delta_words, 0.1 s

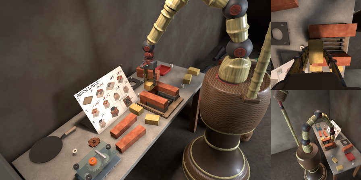R 43 784 1157, 0 100 0, 79 0 -62, 54. Base. Camera 949, -5 59 80, 100 9 0

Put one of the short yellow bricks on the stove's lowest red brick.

R right 2 down 10 tipnear 1 close 14 B500500500
